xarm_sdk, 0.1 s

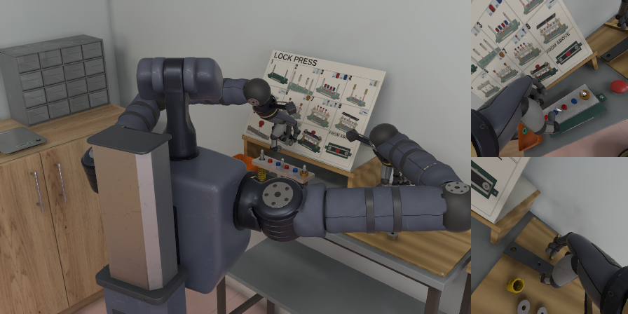R 510 -369 884, 0 0 -100, 95 -30 0, 44, tips 15 17 124, 23 76 125, 6 76 125, -10 40 66, -21 39 59. L 504 -57 955, 0 0 -100, -96 29 0, 23, tips 16 -21 106, 17 -73 108, 6 -43 74, -10 -41 66, -21 -39 59. Base. Camera -777 -562 1561, 81 42 -42, 46 -89 -1
right.set_servo_cartesian([509.8, -369.0, 883.9, 180.0, -0.2, 72.7])
right.set_gripper_position(391)
right.move_thumb(15.0, 16.9, 124.0)
right.move_index(23.4, 75.9, 125.2)
right.move_middle(6.3, 76.2, 125.3)
right.move_ring(-9.8, 40.2, 65.9)
right.move_little(-21.0, 39.4, 59.5)
left.set_servo_cartesian([504.1, -56.5, 954.9, -179.9, 0.2, -107.1])
left.set_gripper_position(203)
left.move_thumb(16.4, -20.5, 105.9)
left.move_index(16.6, -73.5, 107.8)
left.move_middle(6.2, -43.4, 73.9)
left.move_ring(-10.0, -40.5, 65.7)
left.move_little(-21.1, -39.0, 59.5)
base.move(0.0, 0.0, 0.0)

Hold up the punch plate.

right.set_gripper_position(390)
right.move_thumb(15.2, 17.4, 124.0)
right.move_index(23.4, 75.8, 125.3)
right.move_middle(6.9, 75.8, 125.2)
right.move_ring(-9.8, 40.2, 66.1)
right.move_little(-20.7, 39.5, 59.6)
left.set_servo_cartesian([504.1, -56.4, 955.0, -179.9, 0.2, -107.1])
left.set_gripper_position(386)
left.move_thumb(19.4, -4.5, 122.0)
left.move_index(17.6, -93.5, 124.8)
left.move_middle(5.2, -56.4, 107.9)
left.move_ring(-10.0, -40.6, 65.3)
left.move_little(-21.6, -38.9, 59.5)
base.move(0.1, 0.0, 0.0)
